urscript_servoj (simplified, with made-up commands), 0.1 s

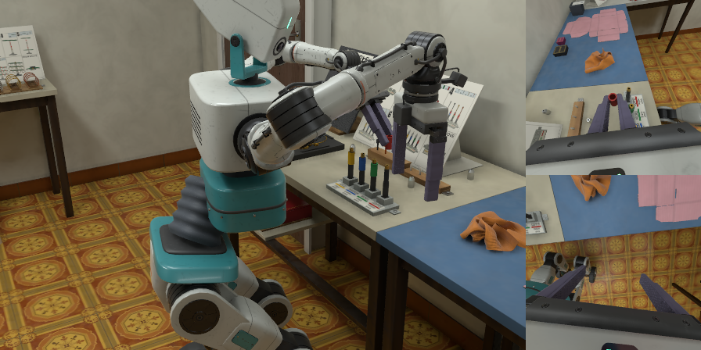R joints 13 118 12 112 126 -102 25, 306 -405 243, 0 0 -100, 0 -100 0, 128. L joints 108 49 -97 116 -71 46 -8, 454 23 169, 22 -67 -71, -95 -31 0, 18. Torso joints 195. Base. Camera -241 -1393 718, 22 90 -39, 97 -24 -2
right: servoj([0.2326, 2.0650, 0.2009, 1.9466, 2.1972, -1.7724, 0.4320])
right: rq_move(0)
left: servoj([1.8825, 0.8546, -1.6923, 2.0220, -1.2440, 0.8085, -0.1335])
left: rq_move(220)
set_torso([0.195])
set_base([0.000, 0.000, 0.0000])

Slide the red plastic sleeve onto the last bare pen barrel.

right: servoj([0.2335, 2.0640, 0.2004, 1.9468, 2.1975, -1.7724, 0.4322])
left: servoj([1.8530, 0.7837, -1.6733, 1.9763, -1.2225, 0.8088, -0.1811])
left: rq_move(255)
set_base([0.000, 0.000, -0.0001])
